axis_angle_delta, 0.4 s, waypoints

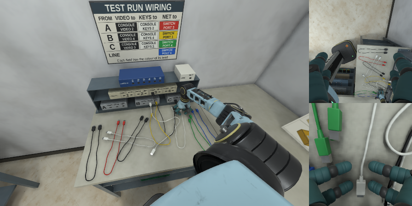R 418 -543 -4, -3 2 -100, 48 88 0, 23, tips 19 -20 109, 19 19 109, -19 19 109, -19 -20 109. L 500 276 574, 0 0 -100, 91 -43 0, 112, tips 19 66 131, 19 -66 131, -19 -66 131, -19 66 131. Base. Head -38 45. Camera 117 -51 647, 56 -44 -71, -62 -79 0

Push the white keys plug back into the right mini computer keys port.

right position: 0.1 0.0 -0.5; rotation: -0.99 -0.10 -0.12 0.1; thumb: 0.0 0.0 0.0; index: 0.0 0.0 0.0; middle: 0.0 0.1 0.0; ring: 0.0 0.0 0.0
left position: 0.0 0.0 0.0; rotation: -0.97 0.22 0.00 0.1
